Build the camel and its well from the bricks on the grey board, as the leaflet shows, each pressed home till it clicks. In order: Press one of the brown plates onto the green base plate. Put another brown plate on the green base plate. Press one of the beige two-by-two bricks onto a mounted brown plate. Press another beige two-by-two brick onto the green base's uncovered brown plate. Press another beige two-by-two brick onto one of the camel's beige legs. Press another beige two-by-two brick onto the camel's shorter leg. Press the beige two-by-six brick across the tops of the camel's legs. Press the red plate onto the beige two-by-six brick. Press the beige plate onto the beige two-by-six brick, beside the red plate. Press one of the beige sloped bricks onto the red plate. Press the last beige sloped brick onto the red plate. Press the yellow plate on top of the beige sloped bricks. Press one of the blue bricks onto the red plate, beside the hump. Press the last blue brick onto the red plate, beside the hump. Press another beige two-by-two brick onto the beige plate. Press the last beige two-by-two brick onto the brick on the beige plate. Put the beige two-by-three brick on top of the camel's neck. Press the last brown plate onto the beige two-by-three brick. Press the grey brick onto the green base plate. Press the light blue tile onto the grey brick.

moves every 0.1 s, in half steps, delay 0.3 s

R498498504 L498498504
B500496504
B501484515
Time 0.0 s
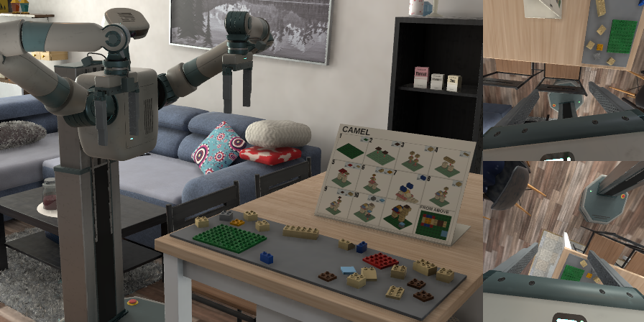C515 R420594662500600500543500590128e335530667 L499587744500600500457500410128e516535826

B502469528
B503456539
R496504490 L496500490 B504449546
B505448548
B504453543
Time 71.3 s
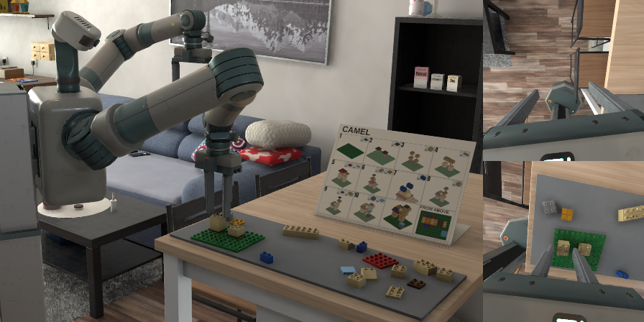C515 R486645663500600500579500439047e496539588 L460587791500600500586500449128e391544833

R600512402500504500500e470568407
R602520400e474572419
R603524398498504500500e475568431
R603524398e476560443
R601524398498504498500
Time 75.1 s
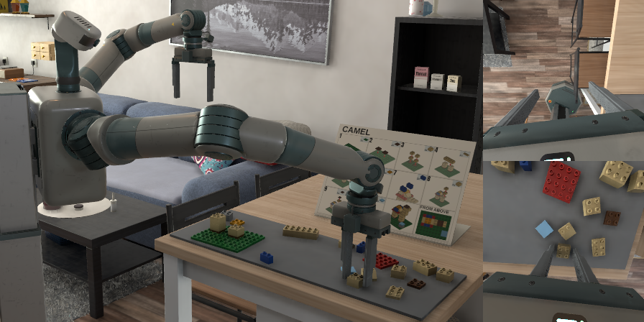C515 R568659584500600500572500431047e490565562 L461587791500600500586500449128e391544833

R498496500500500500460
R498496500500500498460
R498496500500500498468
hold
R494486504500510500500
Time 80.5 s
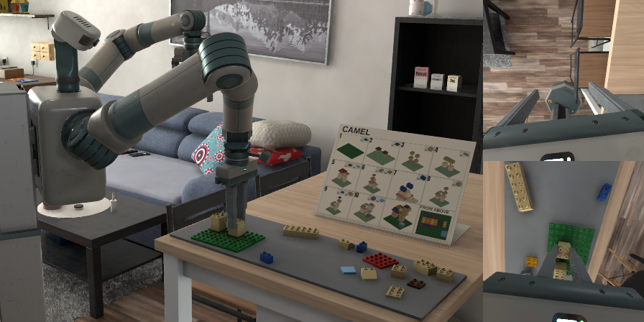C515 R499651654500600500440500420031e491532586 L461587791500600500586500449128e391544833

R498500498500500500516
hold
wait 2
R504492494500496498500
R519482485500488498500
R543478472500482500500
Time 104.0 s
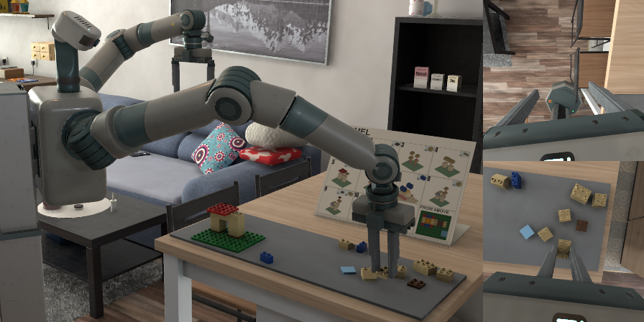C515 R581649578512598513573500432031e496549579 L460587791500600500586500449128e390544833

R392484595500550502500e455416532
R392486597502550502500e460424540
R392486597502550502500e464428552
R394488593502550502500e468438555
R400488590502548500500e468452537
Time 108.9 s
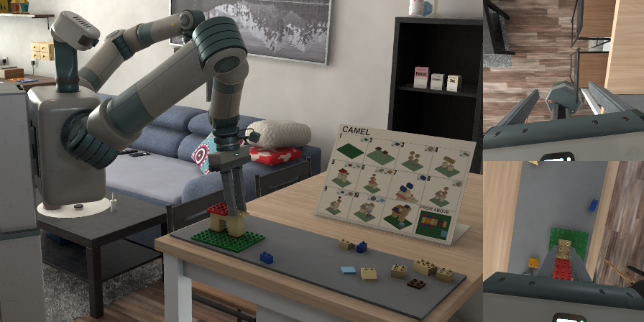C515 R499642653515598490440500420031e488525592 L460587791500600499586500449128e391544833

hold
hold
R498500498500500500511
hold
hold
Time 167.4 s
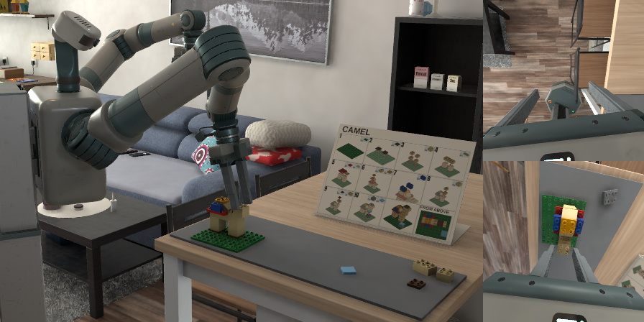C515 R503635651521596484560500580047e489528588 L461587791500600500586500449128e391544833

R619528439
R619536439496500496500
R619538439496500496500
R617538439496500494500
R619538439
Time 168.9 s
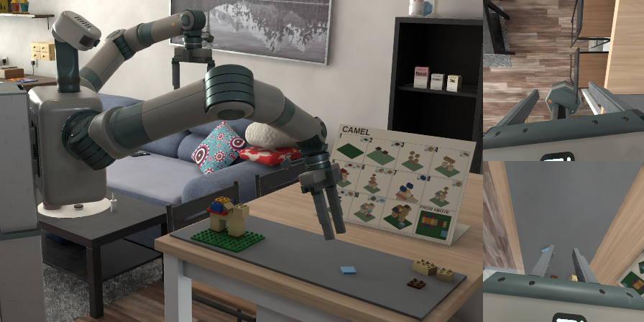C515 R561645621526594479561501579047e493547575 L461587791500600500586500449128e390544833

R498498500
R498498496
R496498494500502500500 B500500502
R495498488 B500500504
R493496484500504500500 B500500506
R491496478 B500500507
R489498473500504500500 B500500508
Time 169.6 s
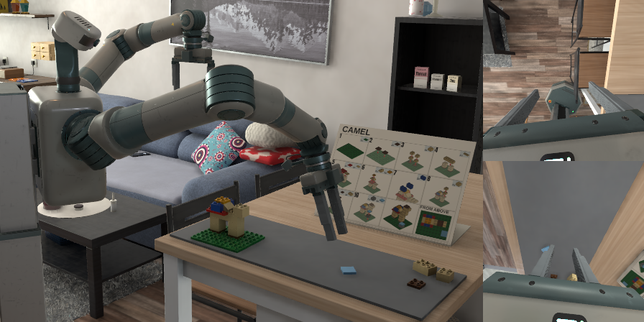C515 R563646621527594479561500579047e493547576 L460587791500600500586500449128e390544833

R487498467500504500500 B500500509
R486498463500506500500 B500500511
R486496459500506500500 B500500512
R484498455500508500500 B500500513
R484498451500508500500 B500500515
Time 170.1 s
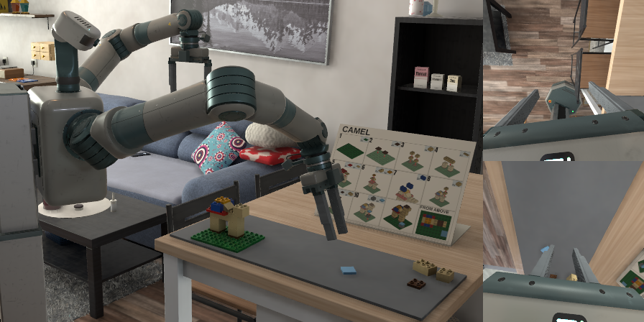C515 R563646621527594479561500579047e494548575 L457587794500600500587500451128e386544833

R482498447500508500500 B500500516
R480498445498508500500 B500500516
R479498441498508500500e476524455 B500500516
R479496439500510500500 B500500518
R479498437500510500500 B500500518
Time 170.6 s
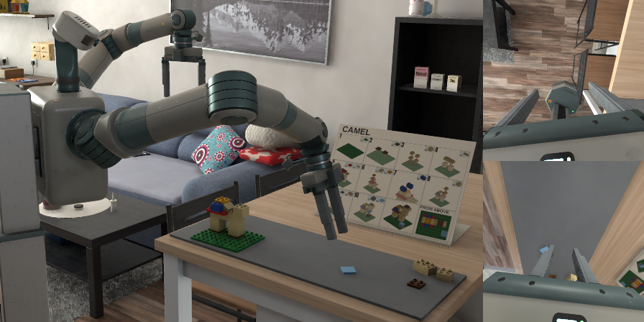C515 R563646622527594479561500579047e495550574 L451587798500600500590500456128e378544834

R479498435500510500500 B500500518
R479498435498510500500 B500500519
R479498435498510500500 B500500519
R477496435500510500500 B500500519
R477498435500510500500 B500500518
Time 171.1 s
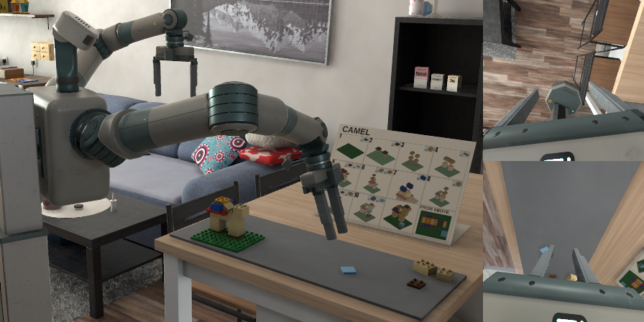C515 R563646622527594480561500579047e495556571 L443587803500600500592500461128e368544834

R479498435500510500500 B500500518
R479498437498510500500 B500500518
R481498439498510500500 B500500518
R479496441498508500500 B500500517
R480498443498508500500 B500500515
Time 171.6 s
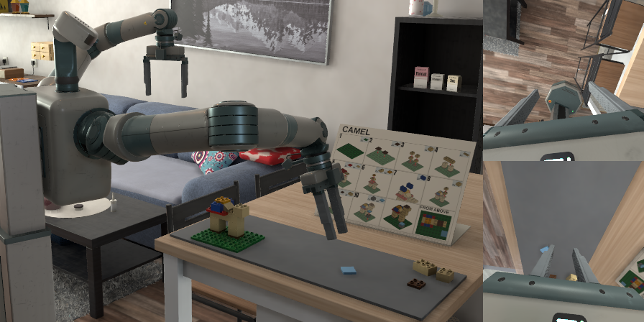C515 R563646622527594480561500579047e496565568 L434587808500600499595500468128e357544834

R480498447500508500500 B500500514
R482500451500508500500e481624481 B500500514
R484500455500508500500 B500500513
R484498457498506500500 B500500512
R484498461498506500500 B500500510
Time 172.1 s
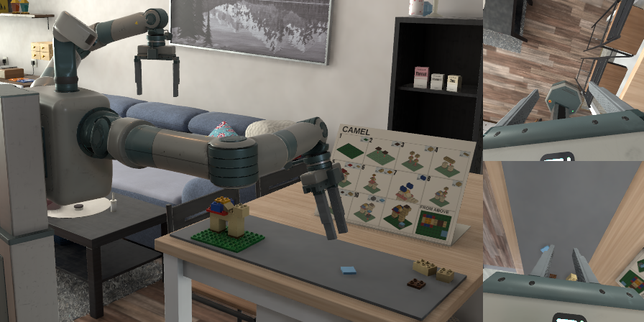C515 R563645622527594479561500579047e496585565 L427587811500600499596500473128e348544833

R486496465498506500500 B500500509
R489496470 B500500507
R491498476498504500500 B500500506
R493498482 B500500504
R493498488 B500500503
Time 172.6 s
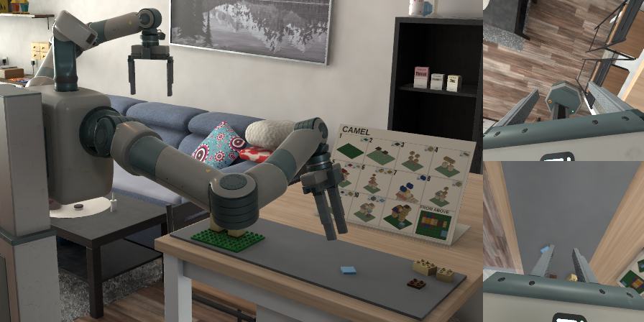C515 R563646621527594480561500579047e497605569 L421587814500600499598500478128e341544832

hold
hold
hold
hold
R519498489e502478496
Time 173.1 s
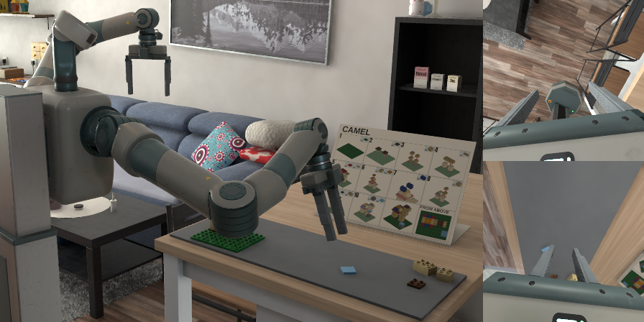C515 R562646621527594479561500579047e497610570 L419587814500600500598500479128e339544831

R541498478e504462494
R572498463e510446496
R594500454e516438503
R610500447e526414511
R621500441
R625498437500502498500
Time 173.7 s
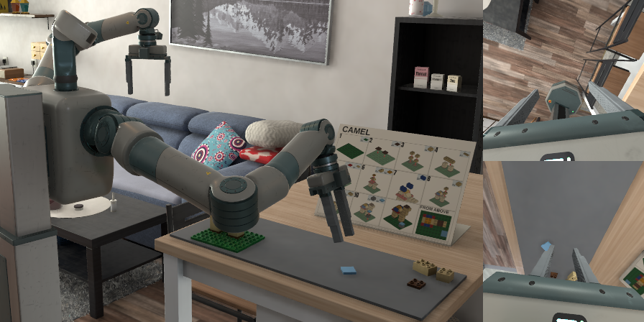C515 R568646617526594479561501579047e497605570 L419587814500600500598500479128e339544831

R627496436
R625496435
R621496439e558378603
R612498447e563416615
R602500454e565452619
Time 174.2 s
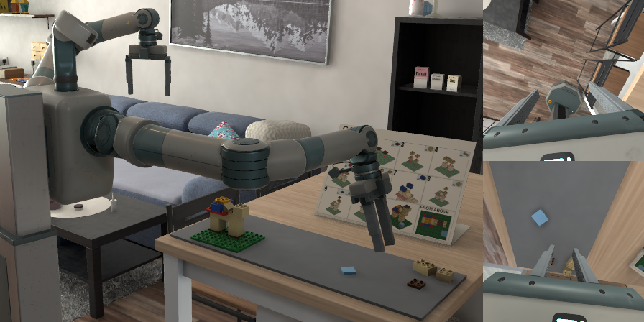C515 R592647606525595479562501578047e503581574 L419587814500600500598500479128e339544831

R590506460e561490613
R574518467500500496500
R557528476
R535524486
hold
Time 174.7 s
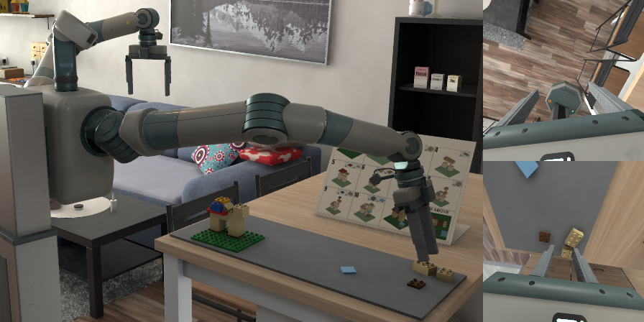C515 R613648595525595479563501578047e515565596 L419587814500600500598500479128e339544831

hold
hold
hold
hold
hold
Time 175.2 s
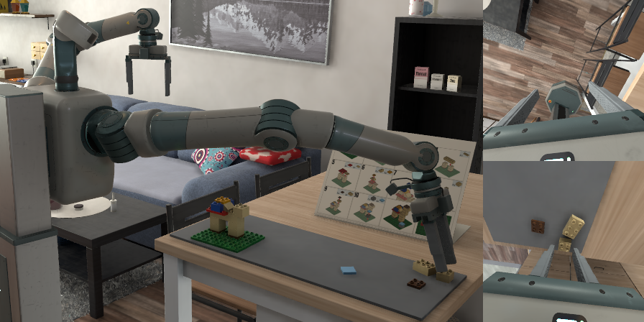C515 R623653591526594479563500578047e521570605 L419587814500600500598500479128e339544831

hold
R494496502
hold
hold
hold
R496498500
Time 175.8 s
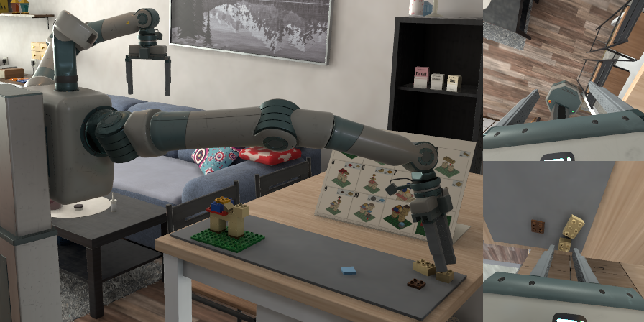C515 R623653591526594479563500578047e521570605 L419587814500600500598500479128e339544831

R498508500
R498520500
R500526500
R498524500500500498500
R498516500
hold
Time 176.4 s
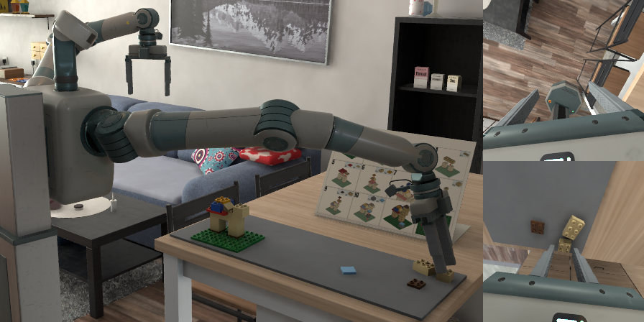C515 R623654591526594479563500578047e521571605 L419587814500600500598500479128e339544831

hold
hold
R496496500500502500460
R496492500498504500460
R494472500498514500468
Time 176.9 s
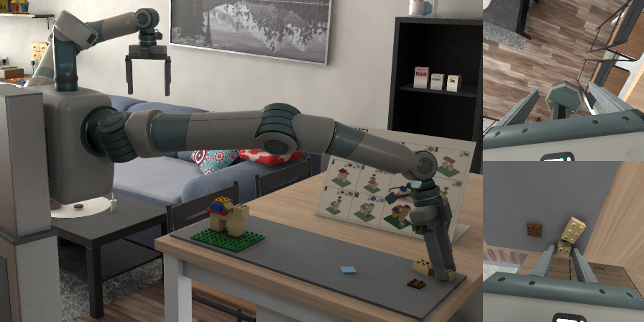C515 R623658591527594479563500578047e522573606 L419587814500600500598500479128e339544831

R488448501500526500500
R470422511500534500500
R449410520500538500500e479436481
R422418533500538500500e464434450
R404438540500538500500e457452432
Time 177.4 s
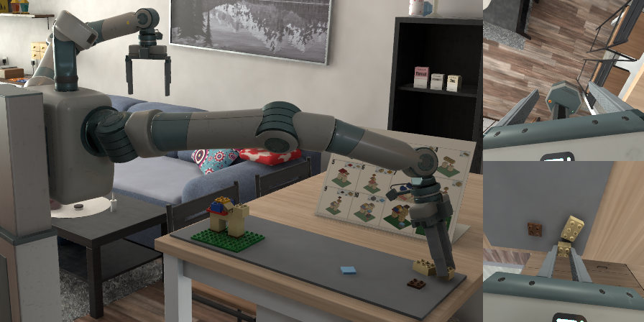C515 R623656591526594477566500575031e522571607 L419587814500600500598500479128e339544831

R388458547500536500500e453460428
R375472555500538500500e457470434
R367480560500540502500e458474444
R361482564500542502500
R359484564500542502500
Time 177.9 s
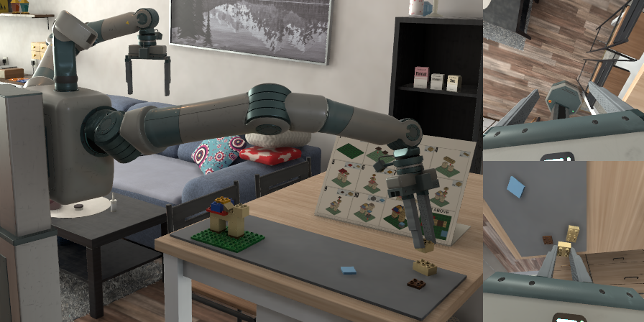C515 R609641597519594471584499553031e515559597 L419587814500600500598500479128e339544831

R357486564500542502500
R357486564502542502500
R357486566502542502500
R357486566502542504500
R357486566500542504500
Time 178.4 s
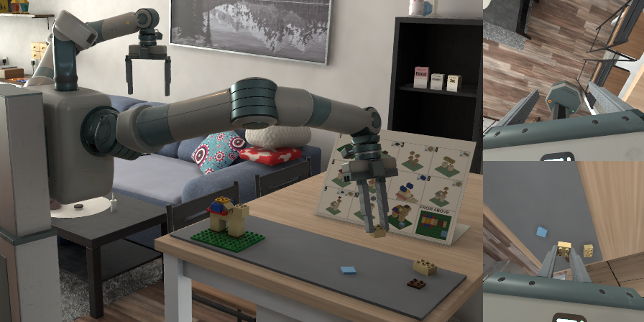C515 R582637611511594466596499528031e506554586 L419587814500600499598500479128e339544831

R357486566500542504500
R357486568502542502500
R357486568502544502500
R357488568502544502500
R357488568502542504500
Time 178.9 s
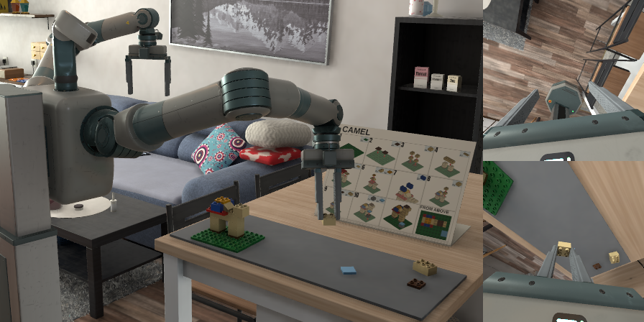C515 R554635624501594465600499499031e502549583 L419587814500600500598500479128e339544831

R359486568502542504500
R361486568502542504500
R365486566502542502500
R377490561502542502500
R396492551502542502500
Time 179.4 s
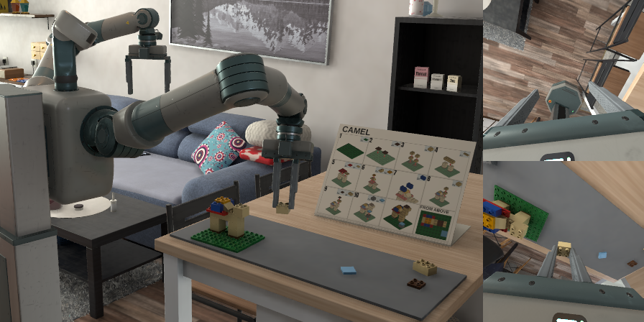C515 R526632638491594467595499470031e500541586 L419587814500600500598500479128e339544831

R424496537502536504500
R455504522502524504500
R478508509
hold
hold
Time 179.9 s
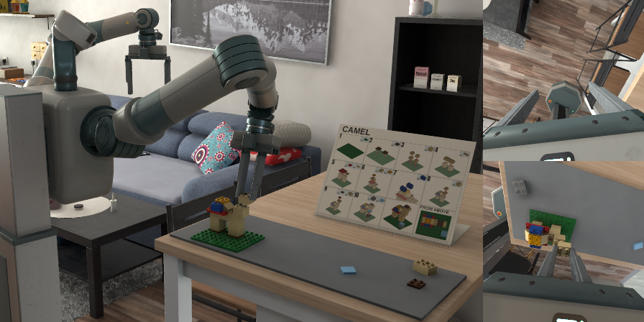C515 R503630650482594471583498444031e499533593 L419587814500600500598500479128e339544831

R498500500
hold
hold
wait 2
R500498498
hold
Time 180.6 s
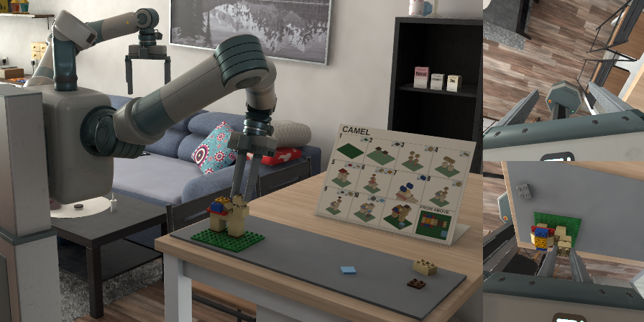C515 R501632651479594473580500440031e500533593 L419587814500600500598500479128e339544831

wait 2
R498502500
R498504500
R496506498
R498508498
R498510498
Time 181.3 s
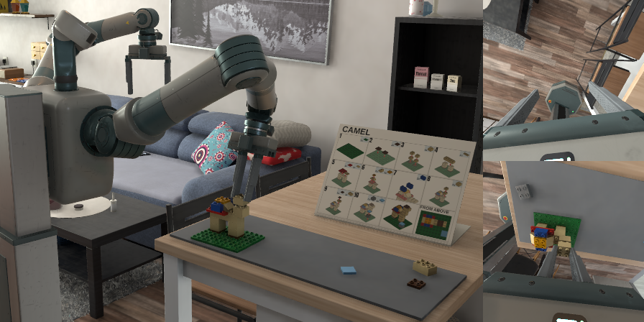C515 R501632651479594473580500440031e500533593 L419587814500600500598500479128e339544831

R498514498
R498520496
R498526496
R498526494
hold
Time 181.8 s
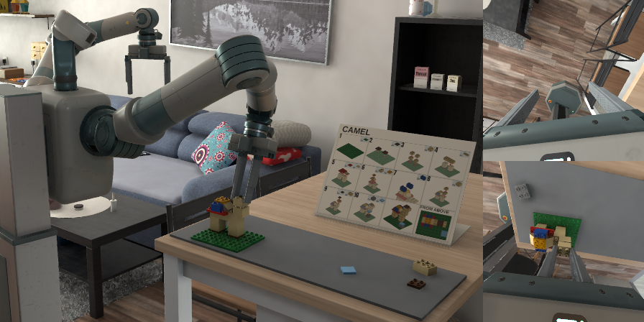C515 R501633651479594472580500440031e501534594 L419587814500600500598500479128e339544831

R498518496
R498510498
R498508498
hold
hold
hold
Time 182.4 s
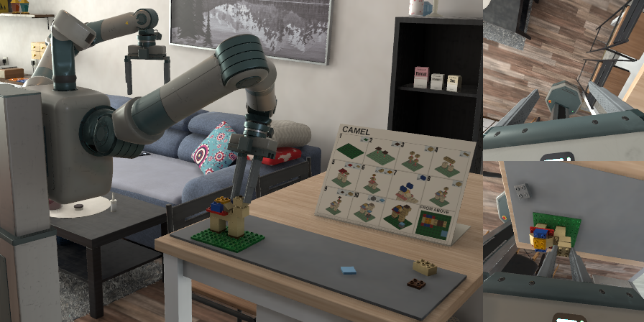C515 R501633651479594472580500440031e501534594 L418587815500600499598500479128e339544831

hold
R498504498
R498500498
hold
R496500496
hold
R496502496
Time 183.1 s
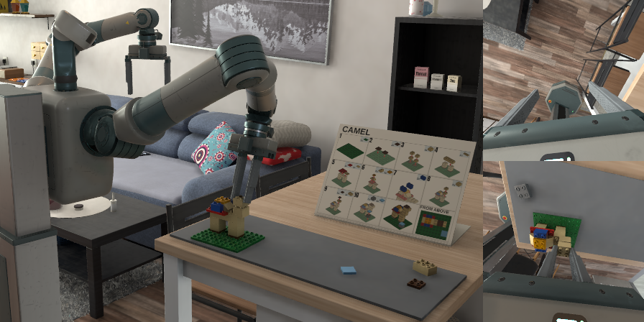C515 R501633651479594472580500440031e501534594 L419587814500600500598500479128e339544831

R498506498
R498512500
R498516498
R498522496
hold
